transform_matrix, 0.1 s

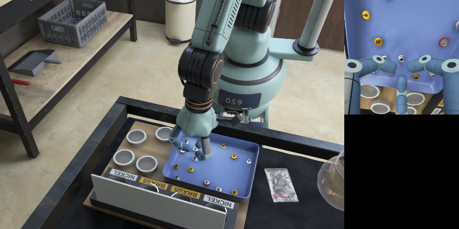R 409 -120 43, 1 0 -100, 90 -45 1, 18, tips 0 -17 132, 15 9 132, -15 8 132. Base. Camera 982 -84 668, -74 -12 -66, -16 99 0
matrix: 0.446 0.895 0.007 0.409 0.895 -0.445 -0.004 -0.120 0.000 0.008 -1.000 0.043; gripper: 0.018; thumb: 0.000 -0.017 0.132; index: 0.015 0.009 0.132; middle: -0.015 0.008 0.132
base: 0.000 0.000 0.000

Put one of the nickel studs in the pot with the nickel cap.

matrix: 0.447 0.895 0.003 0.409 0.895 -0.447 -0.002 -0.119 0.000 0.003 -1.000 0.041; gripper: 0.019; index: 0.015 0.008 0.133; middle: -0.015 0.009 0.132
